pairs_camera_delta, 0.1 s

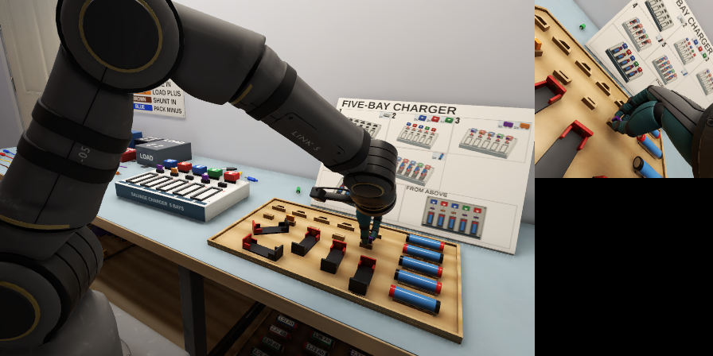R 190 111 560, 5 90 44, 52 -39 76, 5, tips 13 30 105, 18 48 106, 3 49 105. Base. Camera 1130, 3 -95 -32

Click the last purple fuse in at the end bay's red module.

grip=-5 thumb thumb_x=+0 thumb_y=+4 thumb_z=+0 index index_x=+0 index_y=-5 index_z=-1 middle middle_x=+0 middle_y=-4 middle_z=+0 | base forward=+0 left=+0 turn_left=+0.0
